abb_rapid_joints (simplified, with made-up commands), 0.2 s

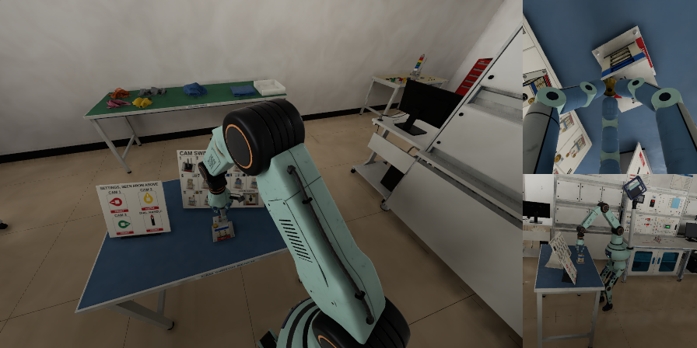R joints -6 32 100 -1 41 -98, 500 54 115, 0 0 -100, -24 97 0, 12, tips 0 -14 147, 12 7 147, -12 7 147. Torso joints 290. Base. Camera 41 164 748, 61 -41 -68, -56 -83 0
MoveAbsJ [-5.9,32.5,99.6,-0.7,40.8,-97.6], v10, fine, tool0;
g_MoveTo 12.0;
Set_thumb [0.0,-14.1,146.7];
Set_index [12.0,7.4,146.6];
Set_middle [-12.0,7.1,146.9];
Set_torso [290.0];
Set_base [0.0,0.0,0.0];

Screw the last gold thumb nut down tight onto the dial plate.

MoveAbsJ [-6.2,32.4,99.7,-1.7,40.7,-126.6], v20, fine, tool0;
g_MoveTo 12.2;
Set_thumb [0.0,-14.3,146.7];
Set_index [12.4,6.9,146.2];
Set_middle [-12.3,7.4,147.1];
Set_base [0.1,0.0,0.0];
